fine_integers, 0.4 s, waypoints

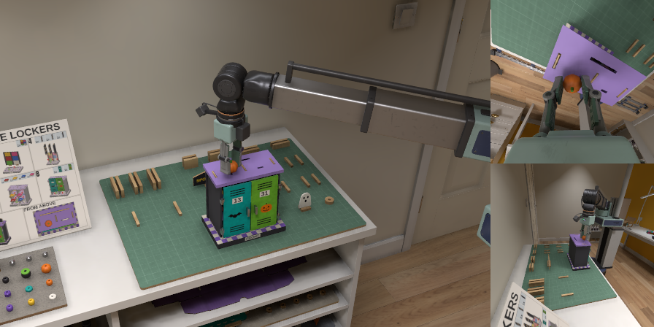R 546 665 230, 0 0 -100, 50 -87 0, 32. Base. Camera -616 1138 1095, 75 -33 -57, -39 -92 1
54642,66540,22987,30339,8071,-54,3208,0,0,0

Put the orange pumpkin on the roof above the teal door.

54660,66556,21892,30446,8010,-129,2417,-2,4,0
